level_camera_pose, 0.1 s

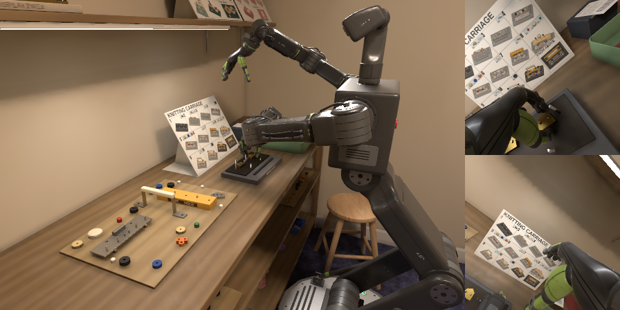R 13 189 1370, 0 100 0, -90 0 44, 96, tips 15 -12 123, 21 106 124, 4 106 125, -13 107 122, -28 104 102. L 78 527 1338, 0 100 0, 87 0 -49, 40, tips 15 -19 125, 24 -74 125, 6 -74 125, -10 -40 64, -21 -39 59. Base. Camera 574, -1 37 93, 100 1 0
R503547593500600500410500544096t500500500i500500500m500500500r500500500l500500500 L520632584500600500587500451040t500500500i500500500m500500500r500500500l500500500 B500500500

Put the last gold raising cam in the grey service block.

L519626584500600501587500451039t501499499r500500502
